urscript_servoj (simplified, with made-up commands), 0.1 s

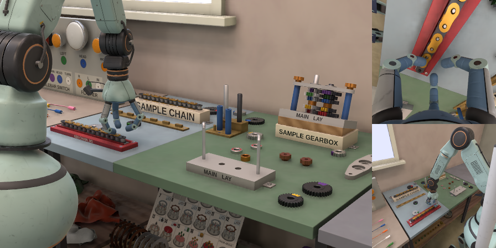R joints -17 25 123 -6 23 23, 364 118 38, 0 0 -100, 100 -2 0, 32, tips 0 -26 137, 21 11 132, -20 11 133. Torso joints 258. Base. Camera -635 -969 480, 73 62 -28, 64 -77 -1
servoj([-0.2920, 0.4397, 2.1495, -0.1079, 0.4034, 0.4072])
rq_move(197)
set_thumb([0.000, -0.026, 0.137])
set_index([0.021, 0.011, 0.132])
set_middle([-0.020, 0.011, 0.133])
set_torso([0.258])
set_base([0.000, 0.000, 0.0000])

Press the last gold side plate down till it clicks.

servoj([-0.2914, 0.4144, 2.1523, -0.1044, 0.4246, 0.4025])
rq_move(198)
set_thumb([0.000, -0.025, 0.134])
set_middle([-0.021, 0.012, 0.133])
set_base([0.000, 0.000, 0.0001])
